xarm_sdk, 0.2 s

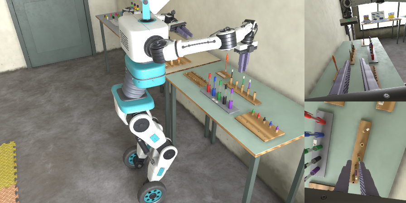R 568 -210 163, -1 0 -100, 99 16 -1, 20. L 448 250 242, 20 -95 -24, -98 -21 0, 26. Base. Camera -386 -1405 890, 26 80 -54, 94 -34 -4
right.set_servo_cartesian([568.3, -210.2, 163.1, -179.6, 0.0, 99.1])
right.set_gripper_position(133)
left.set_servo_cartesian([448.1, 250.3, 242.3, -179.8, -75.9, -78.3])
left.set_gripper_position(171)
base.move(0.0, 0.0, 0.0)

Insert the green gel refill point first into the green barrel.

right.set_servo_cartesian([583.1, -213.9, 133.3, -180.3, -0.2, 99.1])
left.set_servo_cartesian([447.9, 250.3, 242.5, -179.7, -76.0, -78.4])
base.move(-0.1, 0.0, 0.0)
